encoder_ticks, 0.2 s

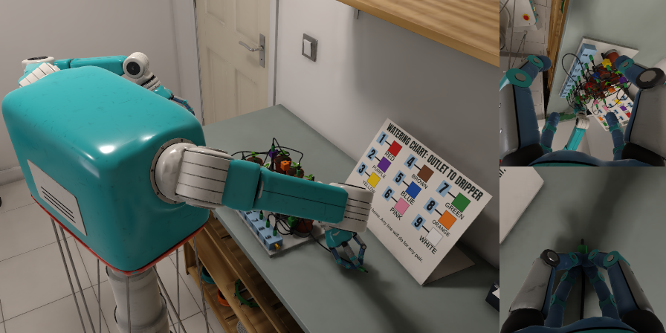R joints 54 45 -89 82 45 -93 -75, 435 -418 40, 3 -69 -72, -72 49 -49, 3, tips 0 -7 120, 5 0 119, 0 9 121, -10 0 121. L joints 27 71 -31 124 84 -64 -87, 395 254 238, 22 -49 -84, 74 65 -18, 99, tips 0 56 123, 56 0 123, 0 -56 123, -56 0 124. Torso joints 585. Base. Camera -406 -787 1003, 60 54 -59, 67 -74 0
2664,2561,1032,2981,2561,991,1195,3,0,-7,120,5,0,119,0,9,121,-10,0,121,2353,2854,1698,3463,3001,1323,1055,99,0,56,123,56,0,123,0,-56,123,-56,0,124,585,0,0,2048

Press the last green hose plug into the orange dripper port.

2664,2560,1032,2981,2561,990,1194,0,0,0,116,-6,0,112,0,-7,111,7,0,111,2353,2854,1698,3463,3001,1323,1055,100,0,56,123,56,0,123,0,-56,123,-56,0,123,585,0,0,2048
